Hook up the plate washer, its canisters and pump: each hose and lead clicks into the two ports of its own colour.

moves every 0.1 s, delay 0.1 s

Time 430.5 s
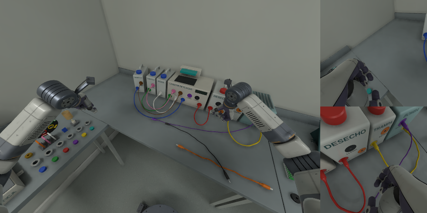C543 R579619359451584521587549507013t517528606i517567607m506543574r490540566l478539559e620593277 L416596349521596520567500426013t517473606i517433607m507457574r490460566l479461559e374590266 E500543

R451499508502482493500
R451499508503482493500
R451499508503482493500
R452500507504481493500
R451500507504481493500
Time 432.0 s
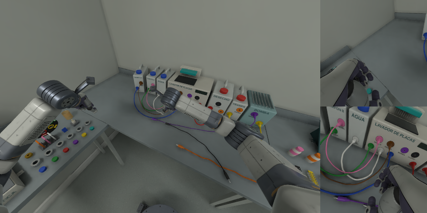C543 R506620369471596506549509587013t517528606i517567607m506543574r490540566l478539559e581593307 L416596349521596520567500426013t517473606i517433607m507457574r490460566l479461559e374590266 E500543

R476527503506486499500
R485528502505490499500
R493524501503494499500
R497517500502496500500
R499509500
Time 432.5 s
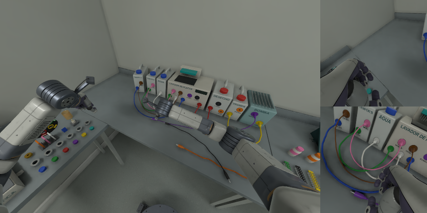C543 R497632370472596508531501595013t517528606i517567607m506543574r490540566l478539559e576598305 L416596349521596520567500426013t517473606i517433607m507457574r490460566l479461559e374590266 E500543

hold
hold
hold
R502502499500504500500t500504500i500496500
R505505498500508500500
R507509497500513500500t500503500i500498500
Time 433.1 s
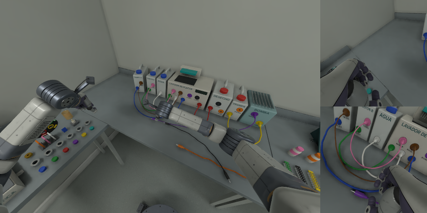C543 R497634370472596510533500594011t517529606i517566607m506543574r490540566l478539559e577599304 L416596349521596520567500426013t517473606i517433607m507457574r490460566l479461559e374590266 E500543

R510511496500517500500t501506497i501494497m500500499r500500499l501500499
R511513495500520500500t500501500i500498500m501500500r500500501l501500500e491508496
R511514495500520499500t501505497i502492497m500500499r500500499l500500499
R509515496500517499500t500498502i500501502m500500501r500500501l500500501
R507516497500513500500t501505498i501494498m500500499r500500499l500500499
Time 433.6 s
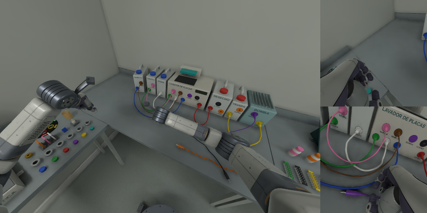C543 R502640368476596518560500580002t518535604i519559606m506543573r490540565l479539559e573604302 L416596349521596520567500426013t517473606i517433607m507457574r490460566l479461559e374590266 E500543

R504513498500507500500t500497502i499503502m500500501r500500501l500500501
R501511498
R498507495t499496502
R495503491500498500500
R492500486500497500500
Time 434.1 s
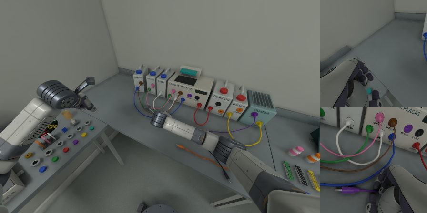C543 R503646366478596519566500575005t518532606i518562608m506543574r490540566l478539560e571607300 L416596349521596520567500426013t517473606i517433607m507457574r490460566l479461559e374590266 E500543

R491500483500496500500
R490500483500496500500
R491499486500496500500e500500500
R493492493
R494483500500497500500
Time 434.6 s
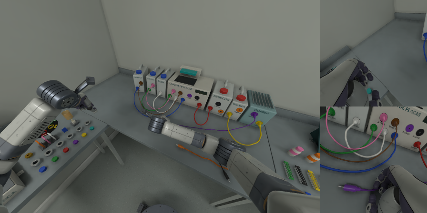C543 R499645359477596518561500579006t517532606i518562608m506543574r490540566l478539560e571609299 L416596350521596520567500426013t517473606i517433607m507457574r490460566l479461559e374590266 E500543

R492477507500493500500
R490475511500489500500
R490479510500488500500
R492486508500490500500
R496493504
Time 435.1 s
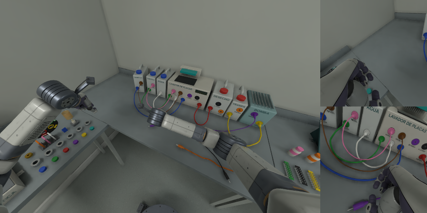C543 R495635362475596515550499587006t517532607i518562608m506543574r490540566l478539560e571604302 L416596349521596520567500426013t517473606i517433607m507457574r490460566l479461559e374590266 E500543

hold
hold
hold
R499501500500497500500t500498500i500501500
R499501499500493500500
R498502498500488500500e512496500
